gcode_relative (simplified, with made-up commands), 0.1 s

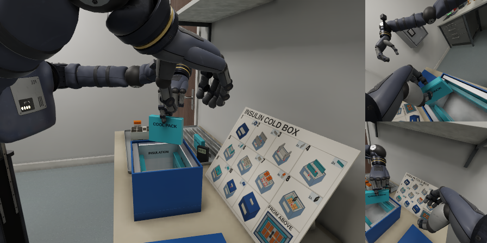R 685 -310 369, -5 47 -88, 78 57 26, 44, tips 15 17 124, 21 76 125, 4 76 125, -13 76 121, -27 79 109. L 596 -58 265, -3 -21 -98, 13 97 -21, 5, tips 15 -32 124, 16 -61 124, 7 -45 63, -10 -42 56, -22 -41 51. Base. Camera 723 -671 435, -12 95 -27, 99 13 2

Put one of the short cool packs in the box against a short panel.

T1 G91 G1 X0.0 Y0.0 Z0.0 A0.0 B0.0 C0.0 S43.3
T2 G91 G1 X-0.1 Y-4.6 Z-8.0 A0.1 B-0.1 C-1.7 S0.0
